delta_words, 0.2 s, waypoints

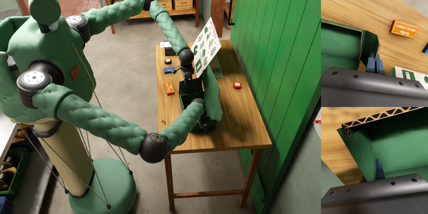R 176 1243 1057, 22 97 8, -17 -4 98, 9. L 83 1111 1329, -1 100 9, -18 -9 98, 2. Base. Camera 1263, -5 70 71, 100 7 0

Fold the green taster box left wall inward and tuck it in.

R down 8 away 1 tipnear 2 ccw 1 tipright 2 close 3 L right 7 down 1 near 31 tipaway 5 tipleft 1 close 2 B500500500
